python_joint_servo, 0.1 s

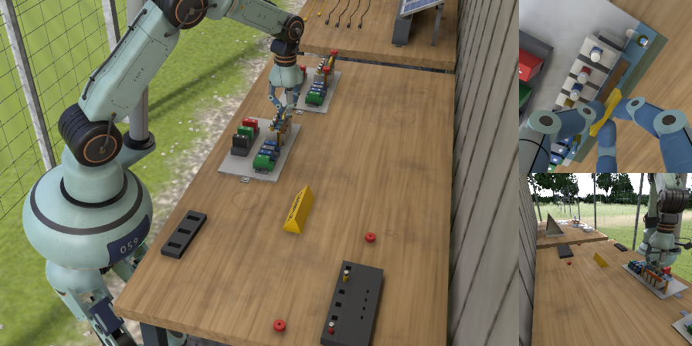R joints -70 30 88 -13 59 58, 187 511 104, 4 0 -100, 95 31 3, 9, tips 0 -9 147, 12 8 147, -11 8 147. Torso joints 228. Base. Camera 929 -682 935, -46 65 -60, 82 57 0
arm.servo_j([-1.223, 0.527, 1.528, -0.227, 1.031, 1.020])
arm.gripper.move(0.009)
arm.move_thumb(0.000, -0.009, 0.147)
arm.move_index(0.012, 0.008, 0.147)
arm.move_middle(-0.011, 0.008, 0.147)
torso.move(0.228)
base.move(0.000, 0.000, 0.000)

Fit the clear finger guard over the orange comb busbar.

arm.servo_j([-1.222, 0.530, 1.533, -0.229, 1.021, 1.022])
arm.gripper.move(0.000)
arm.move_thumb(0.000, 0.003, 0.140)
arm.move_index(0.007, 0.000, 0.144)
arm.move_middle(-0.007, 0.000, 0.144)
